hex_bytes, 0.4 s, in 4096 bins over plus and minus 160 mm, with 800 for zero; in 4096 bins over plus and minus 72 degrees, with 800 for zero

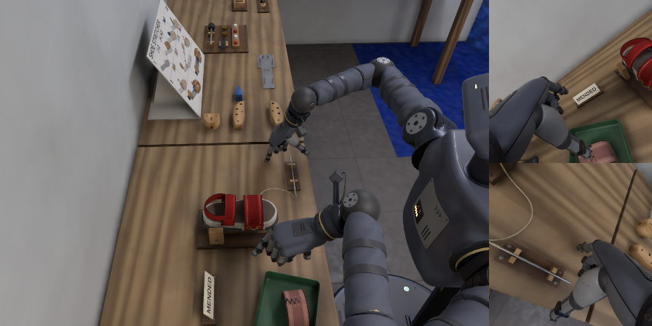R 138 958 952, 36 93 0, -93 36 5, 80, tips 15 -12 123, 15 121 116, 6 44 74, -10 40 66, -22 39 60. L 76 793 489, -18 98 0, 98 18 4, 71, tips 15 13 123, 15 -104 124, 6 -43 74, -10 -40 66, -22 -39 60. Base. Camera 986, 0 72 69, 100 0 0

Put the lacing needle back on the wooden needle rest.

86774B60A7BD8067F1575800800800806779822800800800800800800800800800800800800800800800414800800800800800800800800800800800800800800800800800800
